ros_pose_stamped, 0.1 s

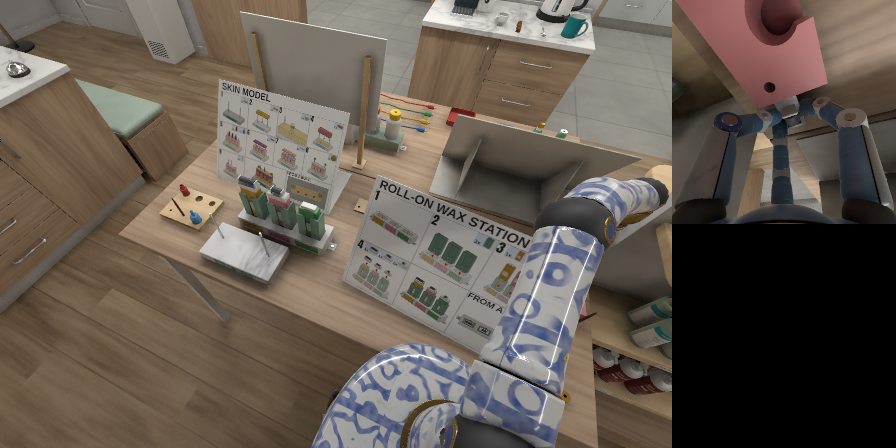R 666 -248 20, 13 -7 -99, 78 62 6, 16, tips 0 -12 143, 26 12 146, -7 -2 145. Base. Camera 7 181 733, 53 24 -81, 41 -91 0
pose: {position: {x: 0.6656, y: -0.2480, z: 0.0196}, orientation: {x: 0.433, y: 0.898, z: -0.003, w: 0.074}}
gripper: {position: 0.0155}
thumb: {thumb_x: 0.0000, thumb_y: -0.0116, thumb_z: 0.1430}
index: {index_x: 0.0259, index_y: 0.0124, index_z: 0.1460}
middle: {middle_x: -0.0067, middle_y: -0.0020, middle_z: 0.1445}
base: {forward: 0.0000, left: 0.0000, turn_left: 0.000}

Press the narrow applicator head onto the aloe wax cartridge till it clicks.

pose: {position: {x: 0.6657, y: -0.2480, z: 0.0333}, orientation: {x: 0.433, y: 0.898, z: -0.003, w: 0.074}}
gripper: {position: 0.0006}
thumb: {thumb_x: 0.0000, thumb_y: -0.0044, thumb_z: 0.1392}
index: {index_x: 0.0055, index_y: 0.0026, index_z: 0.1369}
middle: {middle_x: 0.0113, middle_y: -0.0068, middle_z: 0.1337}
base: {forward: 0.0001, left: -0.0002, turn_left: 0.000}
